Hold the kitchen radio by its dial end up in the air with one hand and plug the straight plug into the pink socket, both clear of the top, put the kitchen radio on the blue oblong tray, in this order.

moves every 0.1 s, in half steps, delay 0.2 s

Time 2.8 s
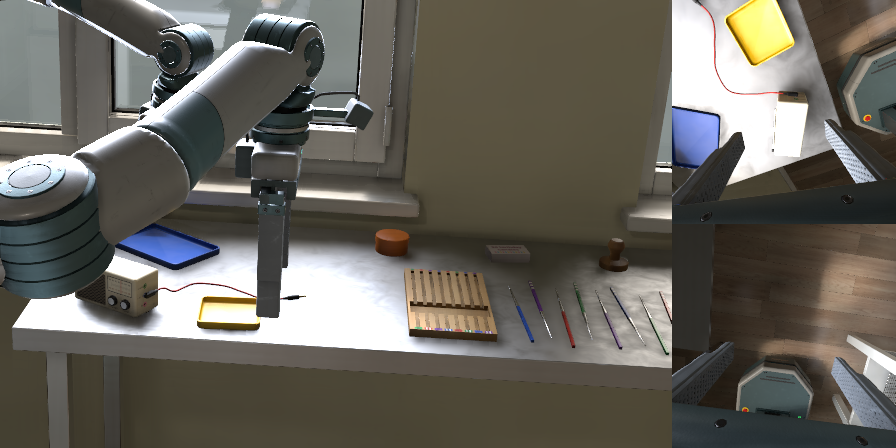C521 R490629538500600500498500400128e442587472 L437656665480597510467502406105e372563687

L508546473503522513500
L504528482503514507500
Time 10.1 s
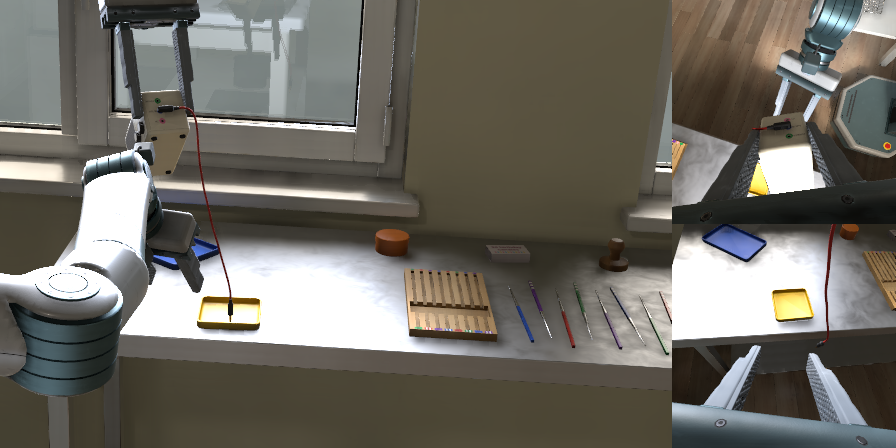C521 R452661613517574565597500475060e443618484 L447604624519590460408502460060e361563691

hold
hold
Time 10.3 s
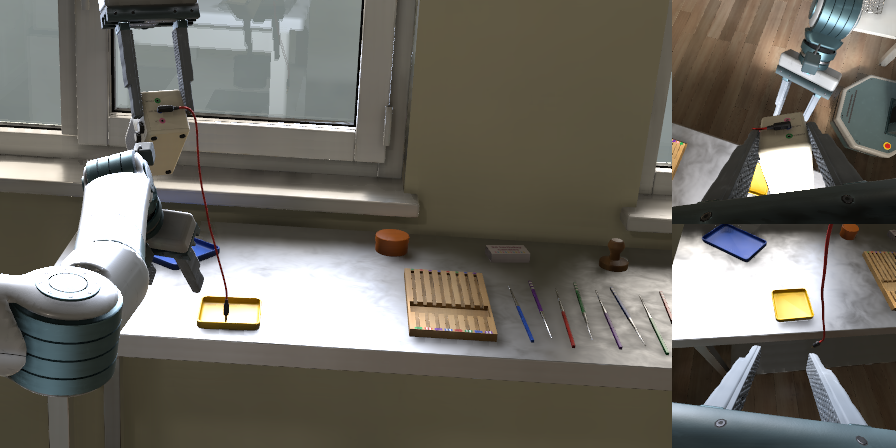C521 R452661613517574565597500475060e443618484 L447604624519590460408502460060e361563691

hold
hold
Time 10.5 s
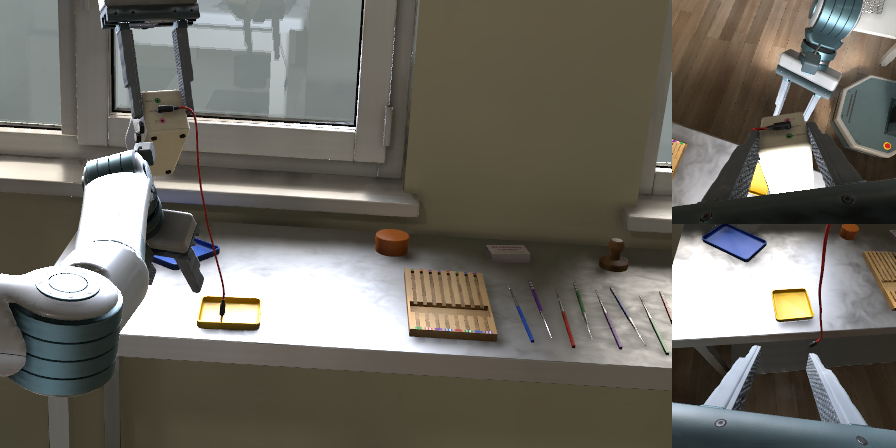C521 R452661613517574565597500475060e443618484 L447604625519590460408502460060e361563691

hold
hold
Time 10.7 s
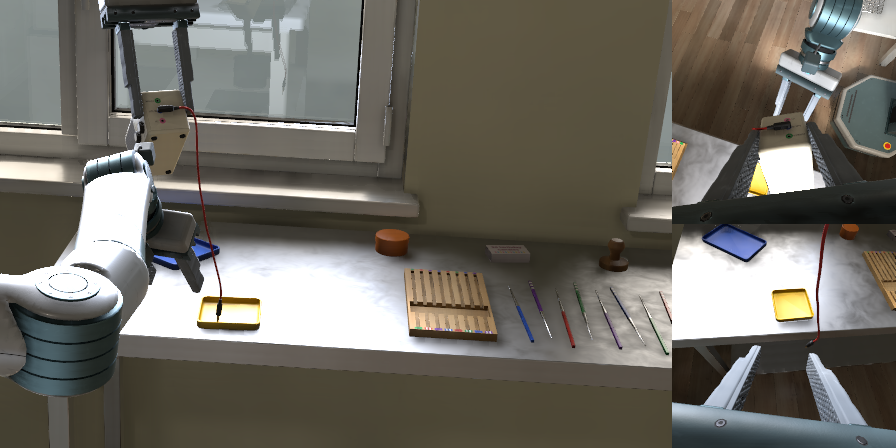C521 R452661613517574565597500475060e443618484 L447604625519590460408502460060e361563691

hold
hold
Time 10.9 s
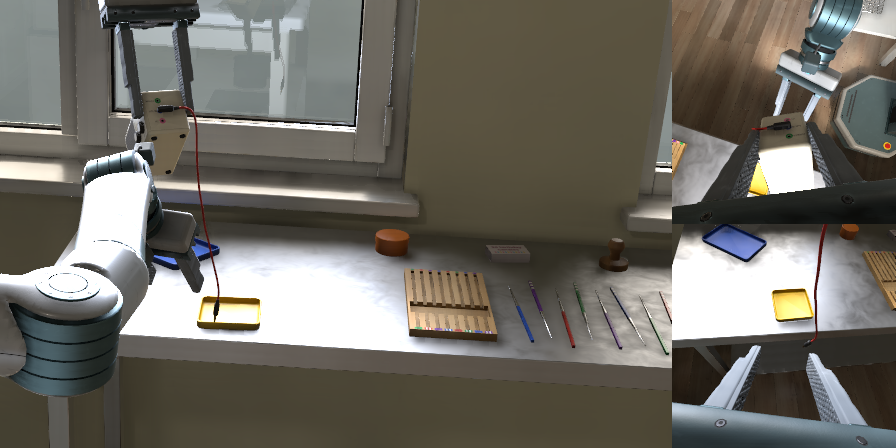C521 R452661613517574565597500475060e443618484 L447604625519590460408502460060e361563691

hold
hold
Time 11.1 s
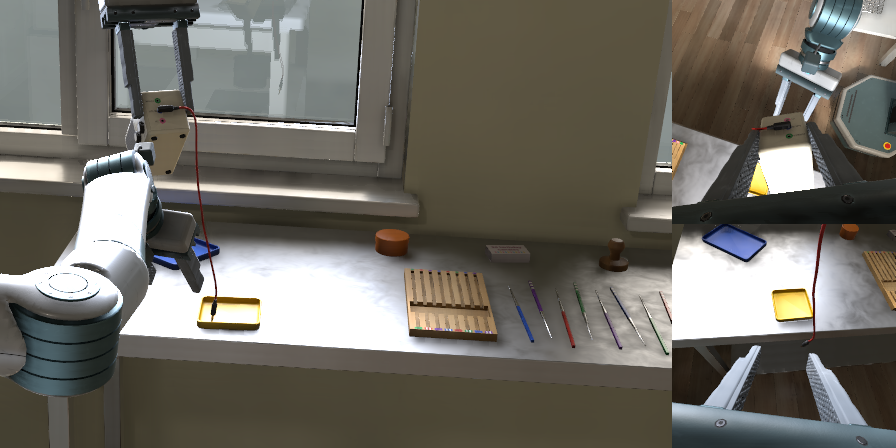C521 R452661613517574565597500475060e443618484 L447604625519590460408502460060e361563691

hold
hold
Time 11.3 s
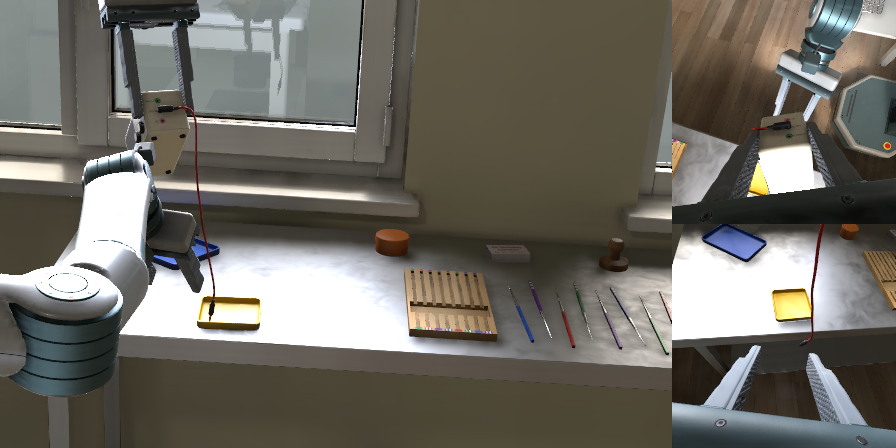C521 R452661613517574565597500475060e443618484 L447604625519590460408502460060e361563691

hold
hold
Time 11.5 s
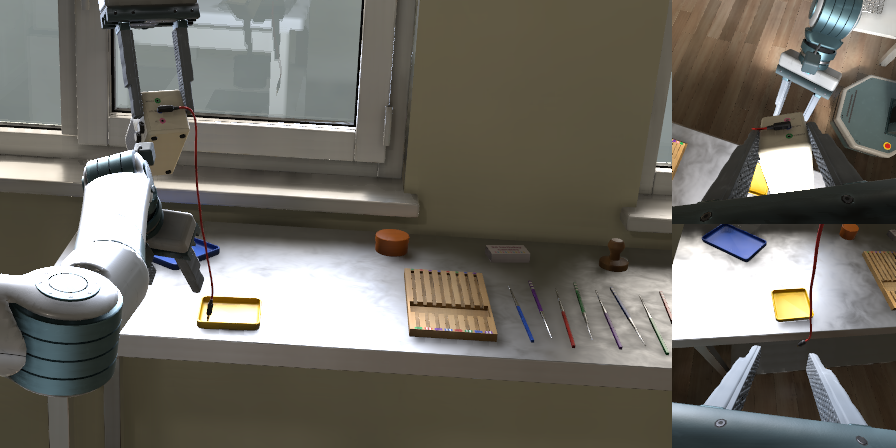C521 R452661613517574565597500475060e443618484 L447604625519590460408502460060e361563691

hold
hold
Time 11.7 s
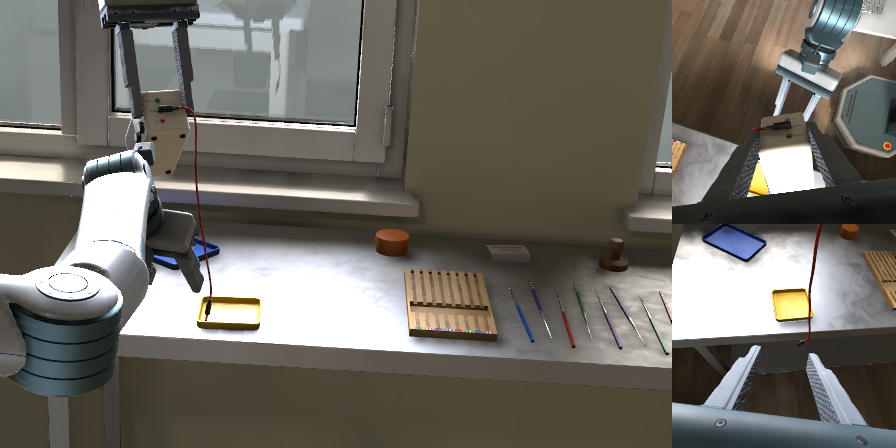C521 R452661613517574565597500475060e443618484 L447604625519590460408502460060e361563691

hold
hold
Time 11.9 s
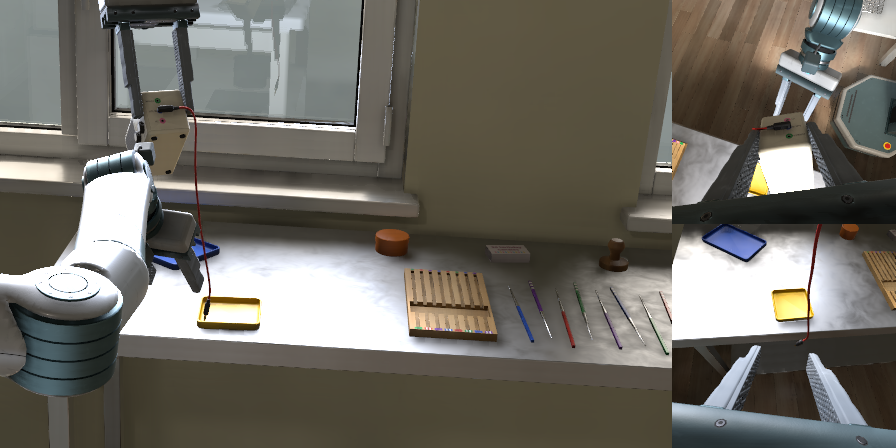C521 R452661613517574565597500475060e443618484 L447604625519590460408502460060e361563691

hold
hold
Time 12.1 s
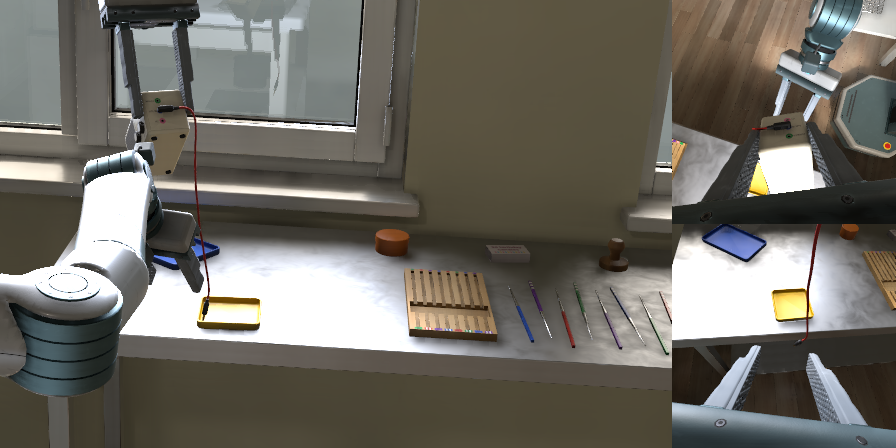C521 R452661613517574565597500475060e443618484 L447604625519590460408502460060e361563691

hold
hold
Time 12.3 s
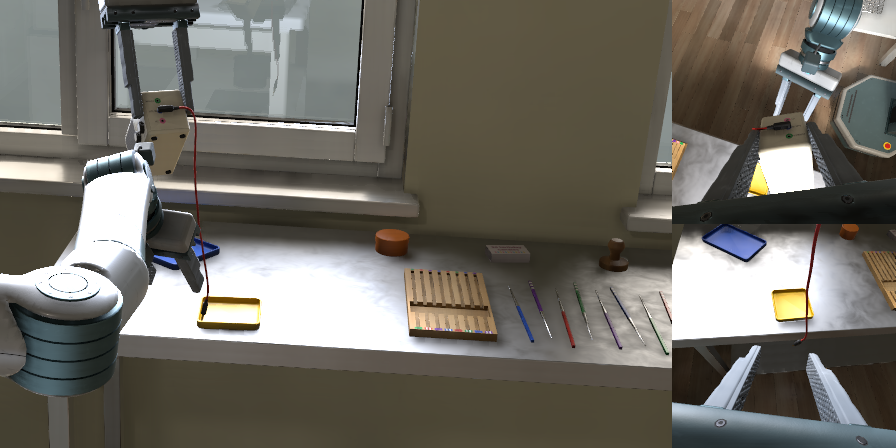C521 R452661613517574565597500475060e443618484 L447604625519590460408502460060e361563691

hold
hold
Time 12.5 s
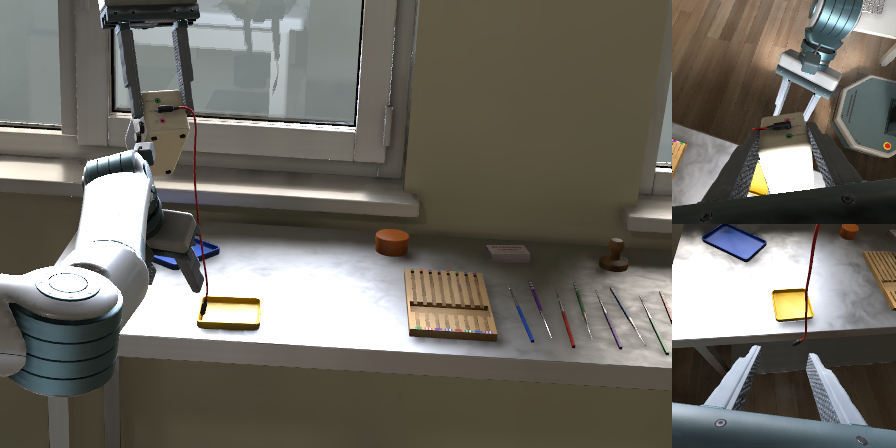C521 R452661613517574565597500475060e443618484 L447604625519590460408502460060e361563691

hold
hold
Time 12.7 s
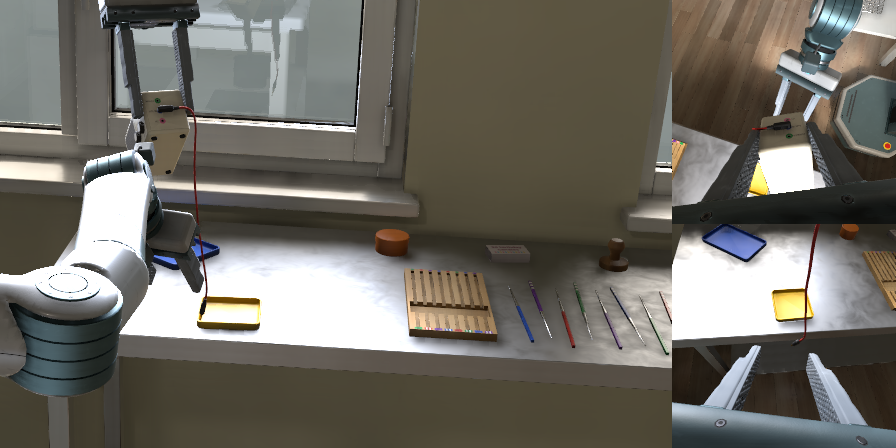C521 R452661613517574565597500475060e443618484 L447604625519590460408502460060e361563691

R503504503503504503495
R510510509506506508500
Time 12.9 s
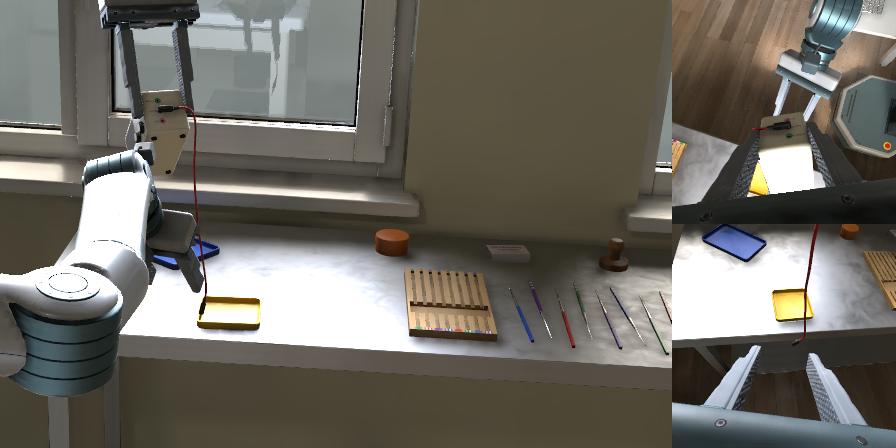C521 R452661613517574565597500475060e443618484 L447604625519590460408502460060e361563691

R520522519513510515500
R529530525517514522500
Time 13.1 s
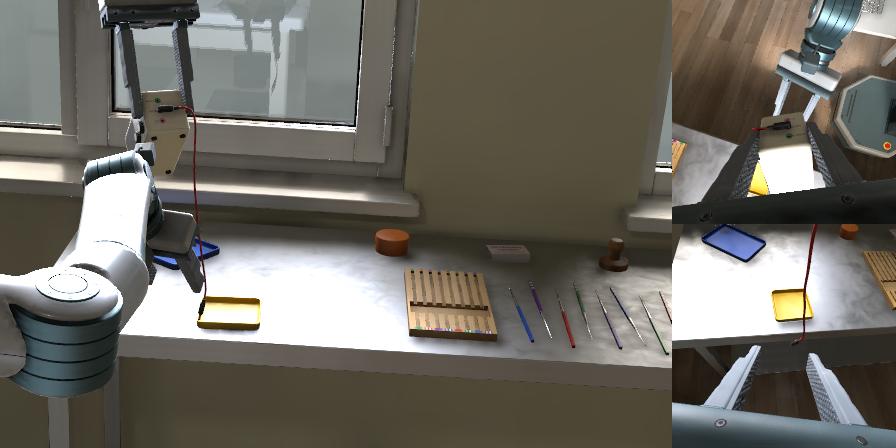C521 R453661613517574565597501474060e443618484 L447604625519590460408502460060e361563691

R536540533520518527500
R539544538522518528500
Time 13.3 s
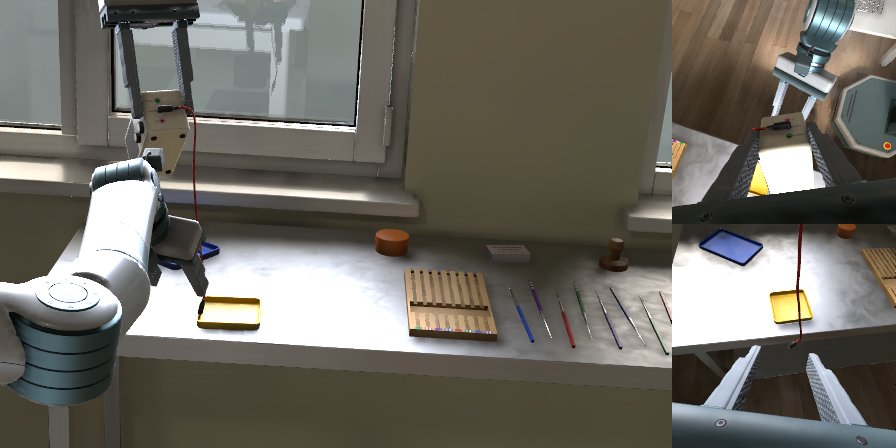C521 R454663615515573567596506472060e442620485 L447604625519590460408502460060e361563691

R533544543519516523481
R527544545515512516500
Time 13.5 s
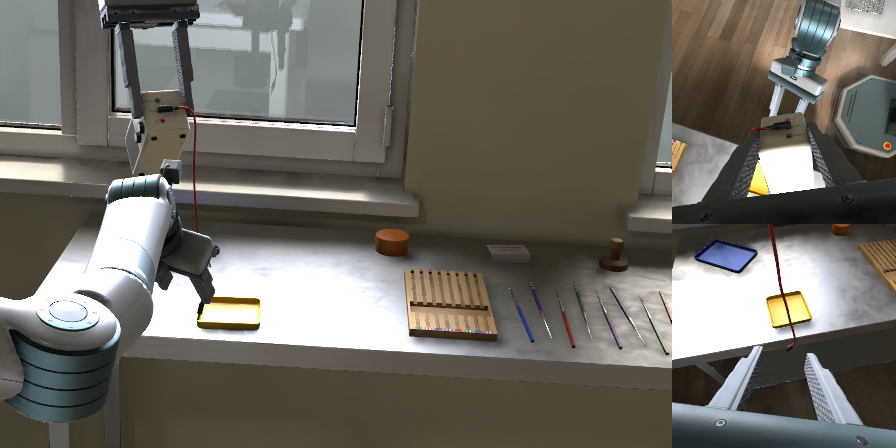C521 R457667618513570570593515468055e441625486 L447604625519590460408502460060e361563691

R515538540
R509530533
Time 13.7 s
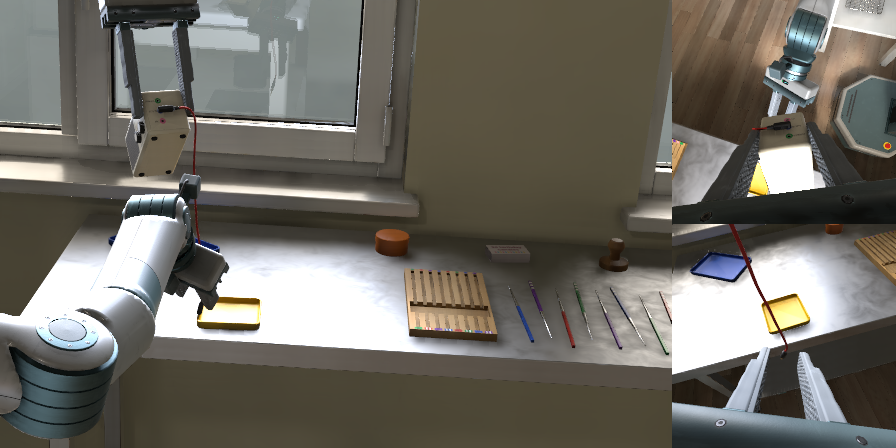C521 R460670621511567573591523465036e440631487 L447604624519590460408502460060e361563691

R503518521
hold
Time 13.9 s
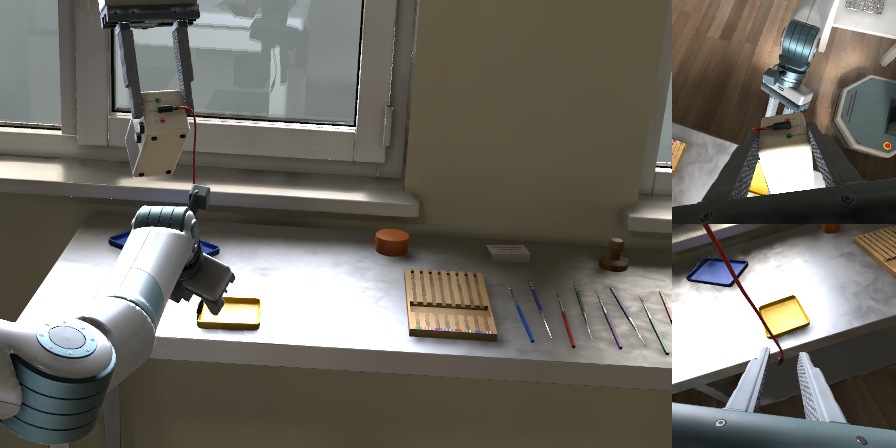C521 R462674625511566574589526464036e439634490 L447604625519590460408502460060e361563691

hold
R498498498500500500464
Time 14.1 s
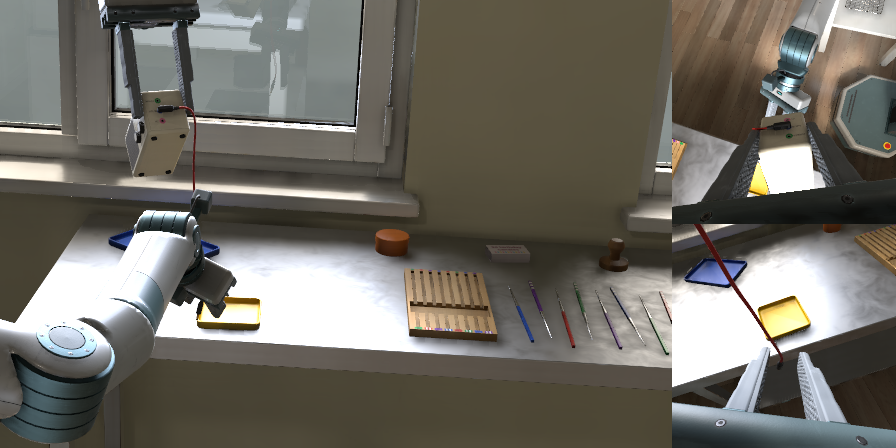C521 R462675627511566574589526464036e438635493 L447604625519590460408502460060e361563691

hold
hold
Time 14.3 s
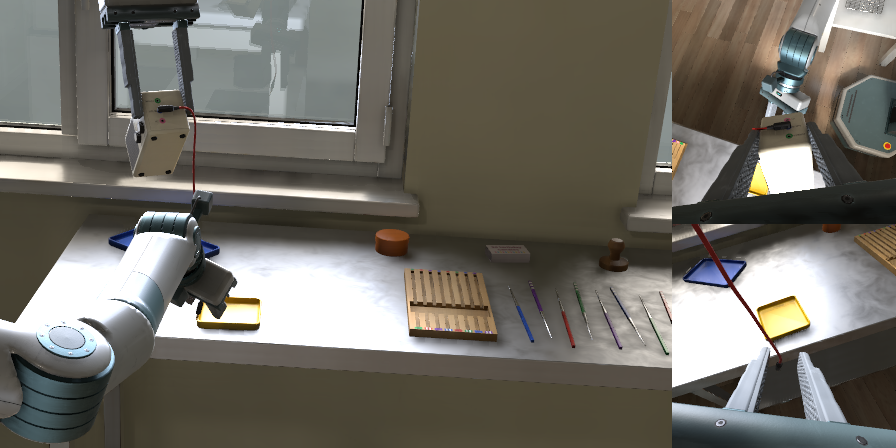C521 R462676627511566574589526463036e438635493 L447604624519590460408502460060e361563691

hold
hold
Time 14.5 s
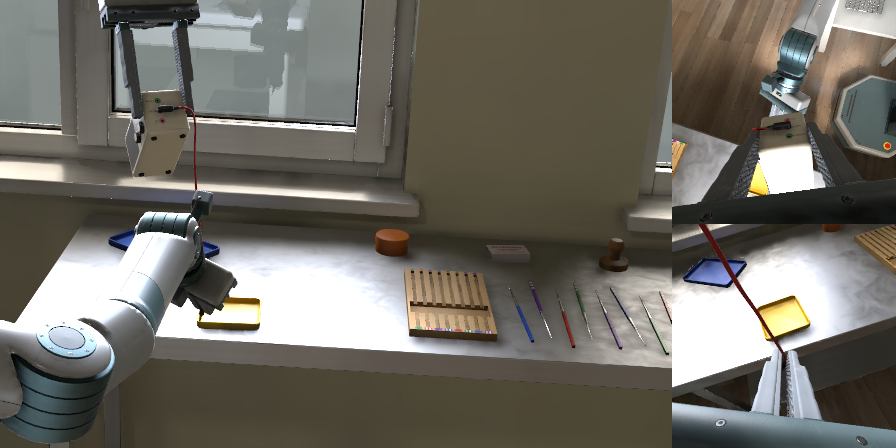C521 R462676627511566574589526463007e438635493 L447604624519590460408502460060e361563691

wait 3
R495494497
hold
hold
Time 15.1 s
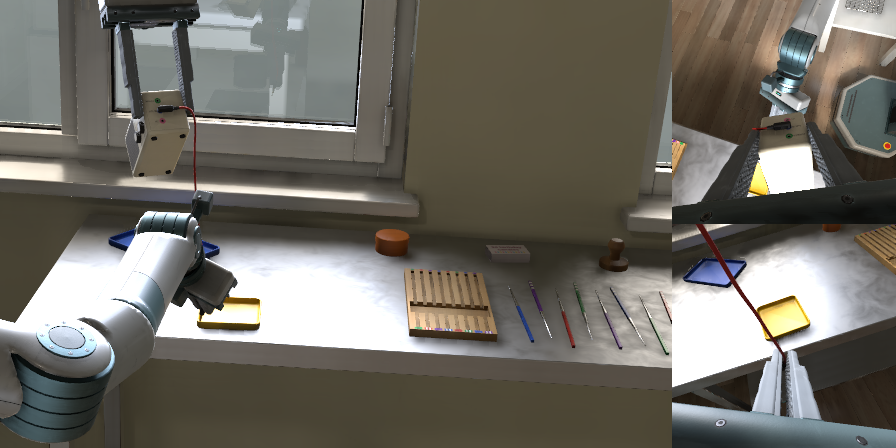C521 R462676627511566574589526463006e438635493 L447604625519590460408502460060e361563691

hold
hold
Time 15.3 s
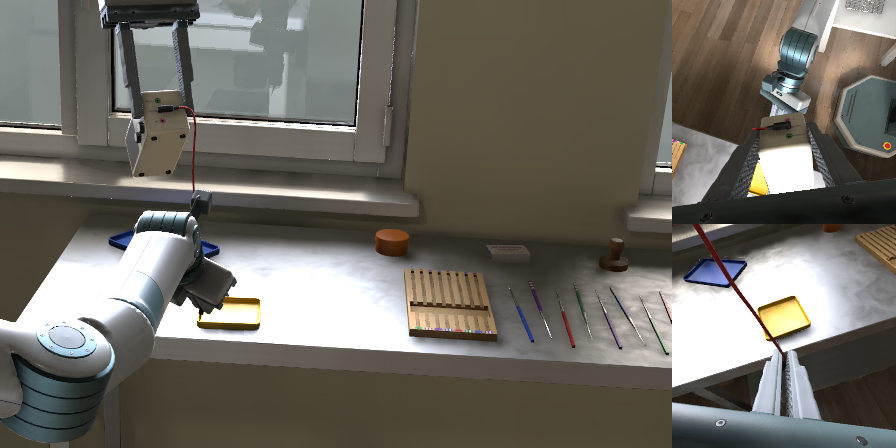C521 R462675627511566574589526463006e438635493 L447604625519590460408502460060e361563691

R495488497504500501500 L499508504
R493478494508502502500 L504524511
R490462491516502504500 L508546520
R488450489522504503500 L514566530
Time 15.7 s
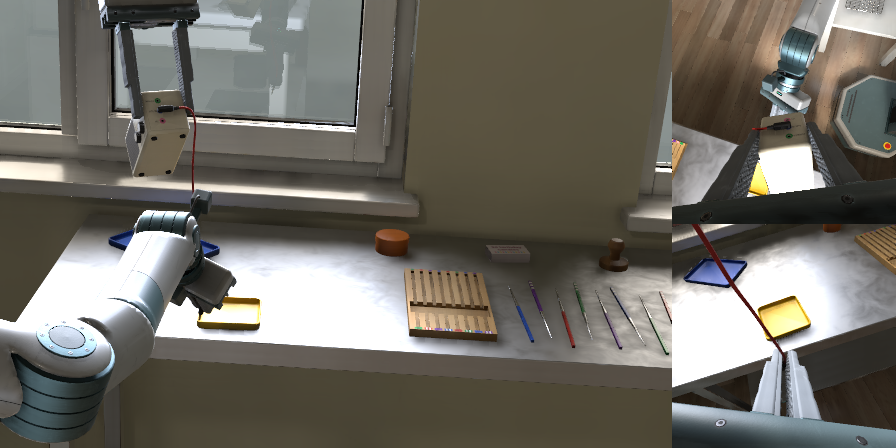C521 R462675627511566575589527464006e438635493 L447604625519590460408502460060e361563691

R485436486528504504500 L518586539
R481424485532504505500 L520598546
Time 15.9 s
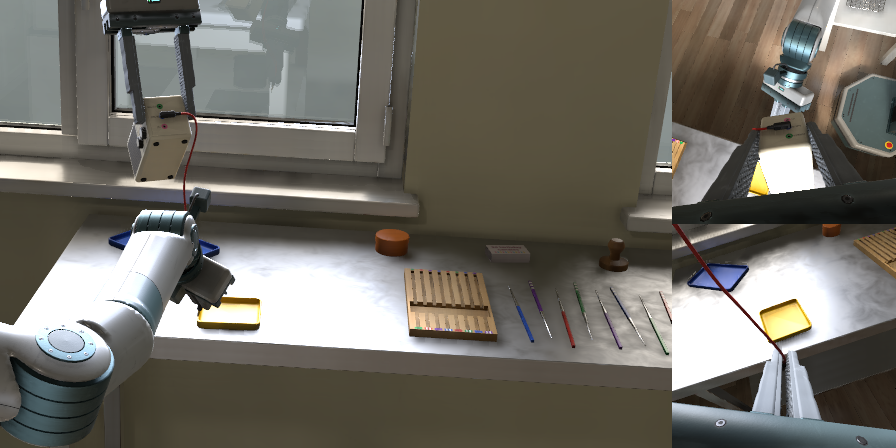C521 R461673626511564576589528464006e438636491 L448607626519590460408502460060e361565691

R479414483536504506500 L521608550
R479410485537504507500e487544456 L521610552
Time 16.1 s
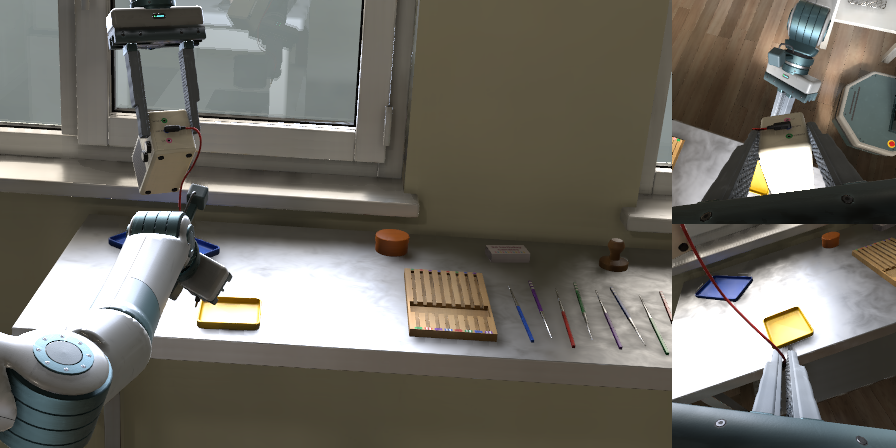C521 R461668626511558580588532465006e438637488 L449614629519590460408502460060e362569693

R482408490539504507500 L521612552
R488410499537504507500 L521608552
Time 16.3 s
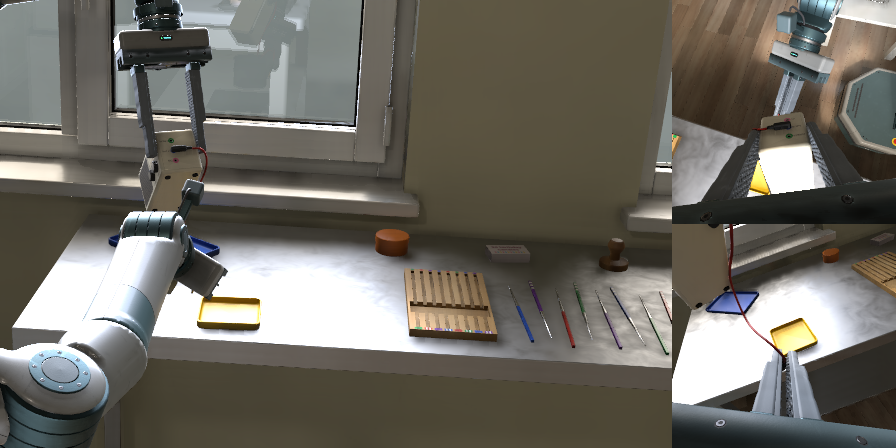C521 R459662625511551585587536466006e438639484 L451622633519590460408502460060e361574695

R498420518533504508500 L518598545
R506432536525502506500 L516582538
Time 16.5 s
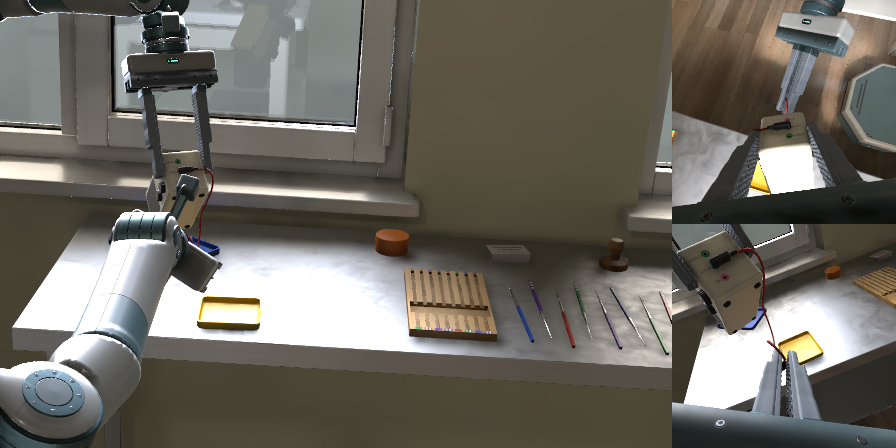C521 R458655624511543590586541469006e437643480 L453631637519590460408502460060e362578696

R514452548517500506500 L512562529
R517466551512500503500 L507542522
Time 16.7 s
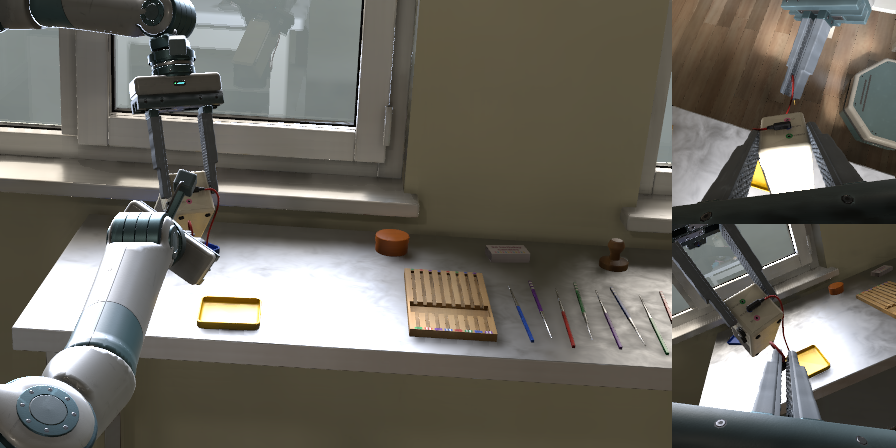C521 R458649624512534593585546473006e436646480 L455640641519590460408502460060e362582697

R517478543508500502500
R511486531 L499508504
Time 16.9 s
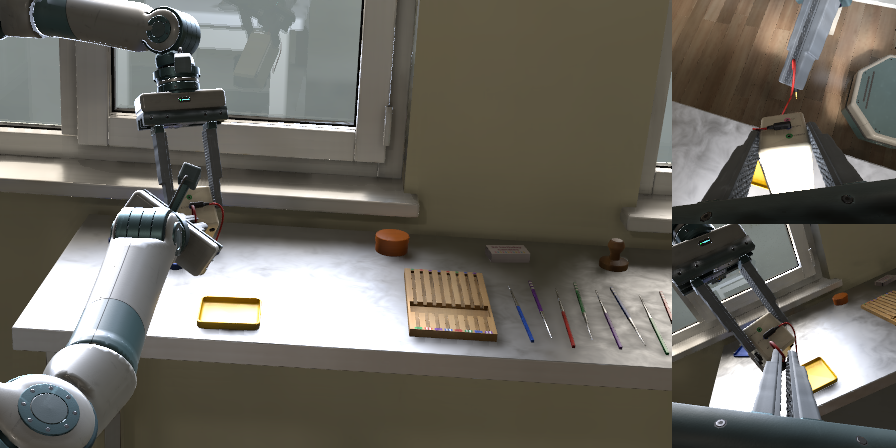C521 R458644628511529595584549475006e436646483 L456646644519590460408501460060e362584697

R506490518502500500500
R503494507 L497496497500502500500
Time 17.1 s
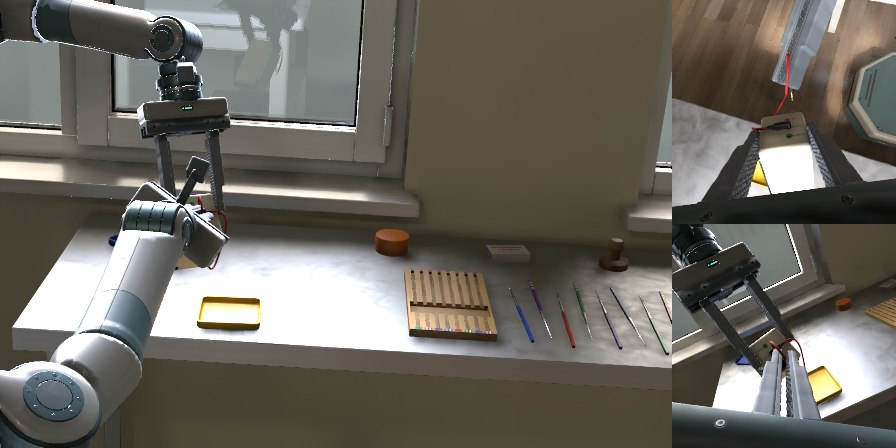C521 R460642632511527596583550477006e436644486 L457649646519590460408502460060e362584697

hold
hold
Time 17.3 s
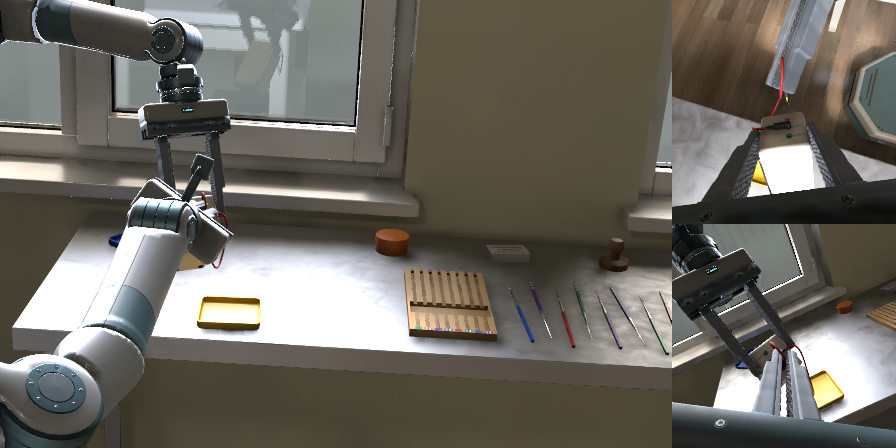C521 R461642634511526596583551477006e436644488 L457650646519590460408502460060e362585697

L496496499
hold
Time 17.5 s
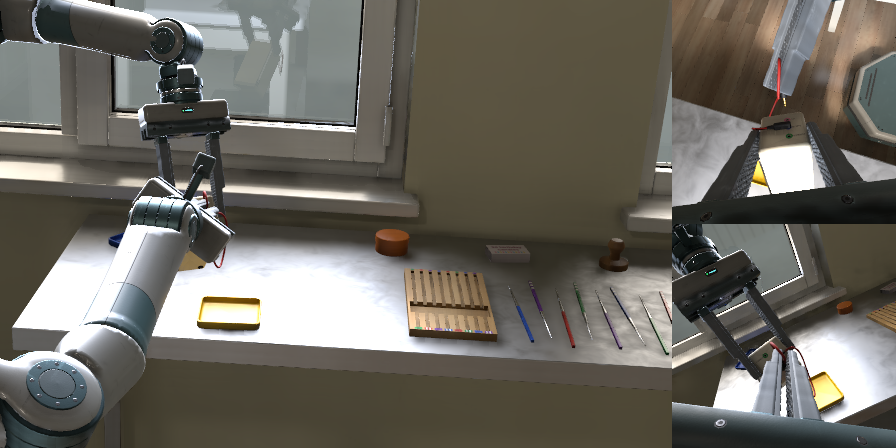C521 R461642635511526596583551477006e436643489 L457650646519590460408502460060e363585697

R496498499
R492500506502500500500
R489504514
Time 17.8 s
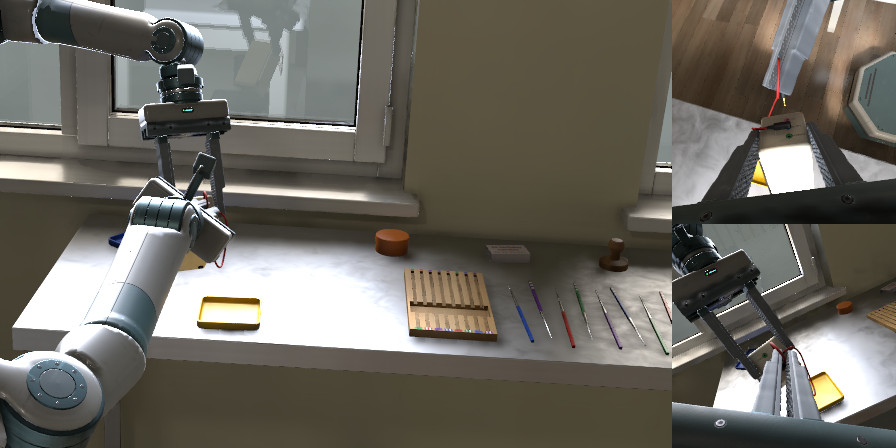C521 R461642635511526596583551477006e436643489 L457650646519590460408502461060e362585697

R488508518504502501500
R490510518
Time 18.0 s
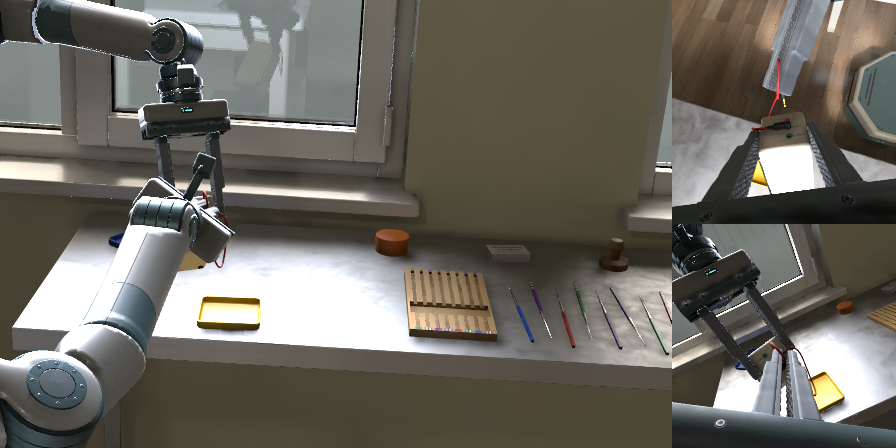C521 R461642635510526596583551477006e436643489 L457650646519590460408502461060e362585697

R491512514
R491510510
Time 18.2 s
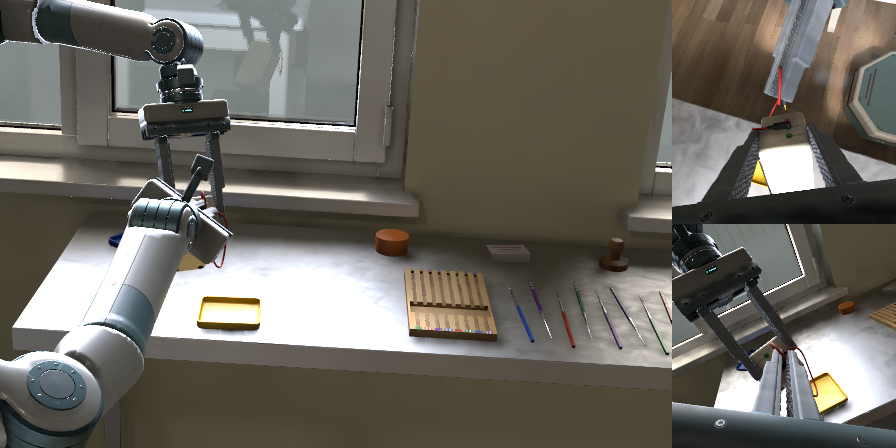C521 R460643637511525596583551477006e435644490 L457650646519590460408502461060e362585697

R492510508
R492510508
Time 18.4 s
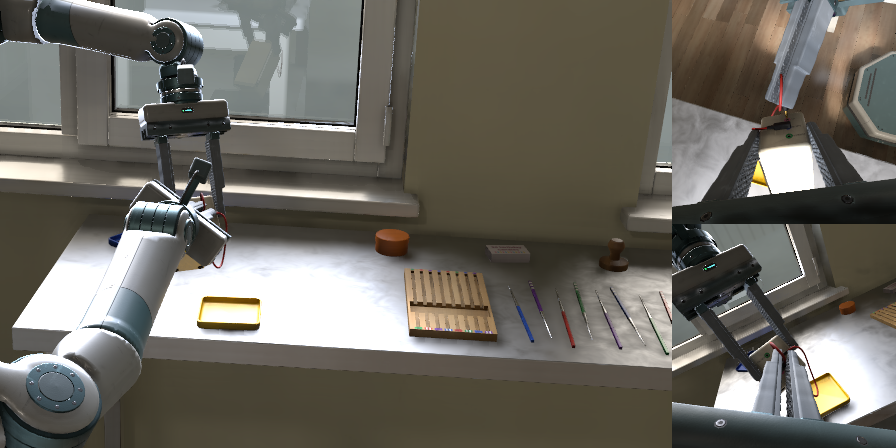C521 R460644638511525596583551477006e434646492 L457650646519590460408502461060e362585697

hold
R493504505
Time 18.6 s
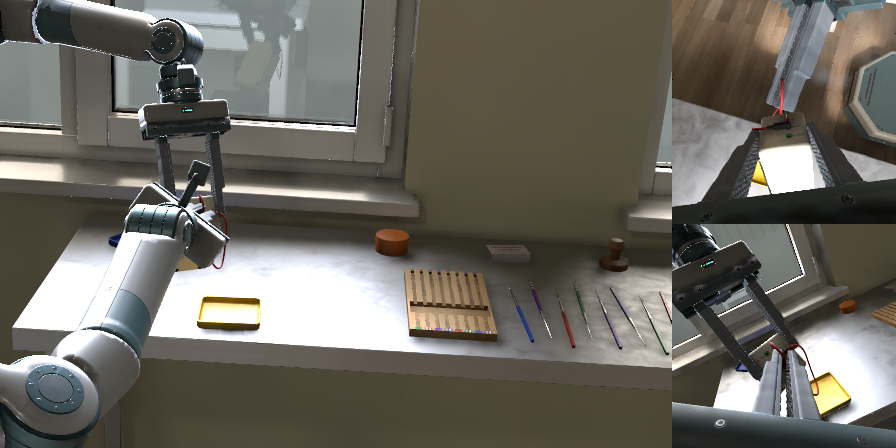C521 R459645639511525596583551477006e434646492 L457650646519590460408502461060e362585697

hold
hold
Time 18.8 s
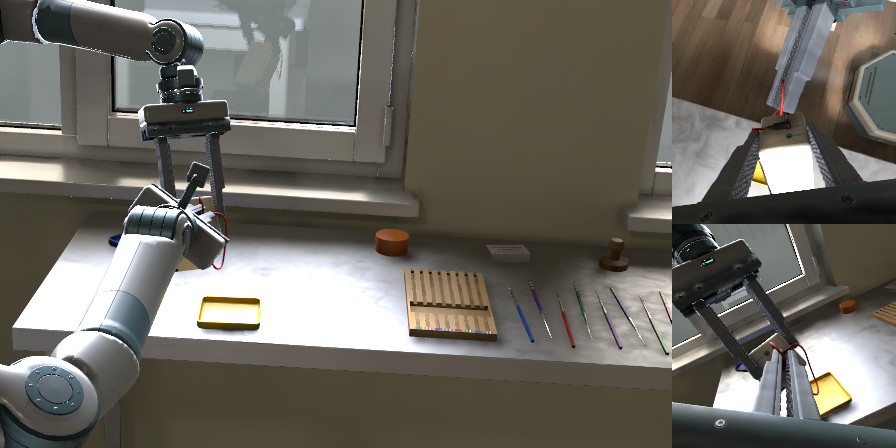C521 R459645639511524596583551477006e434647493 L457650646519590461408502461060e363585697

R492506506
R491510510502498500500
R491514514
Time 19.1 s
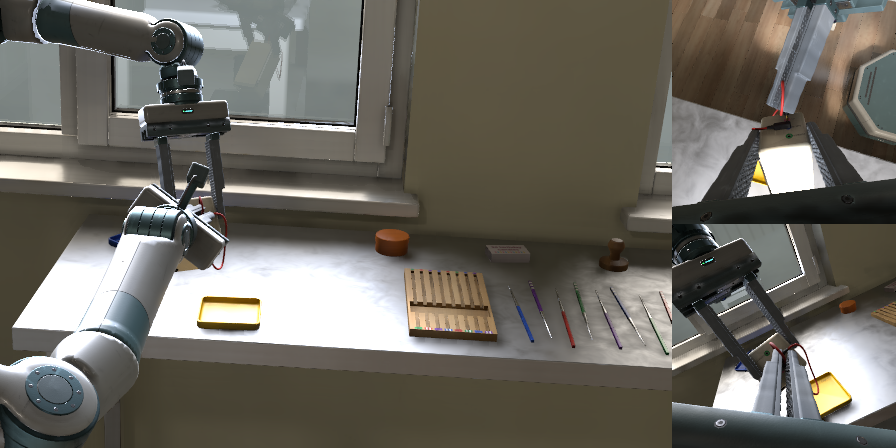C521 R459646640511524596583551477006e434647493 L457650646518590461408502461060e363585697

R490514516
R491514514
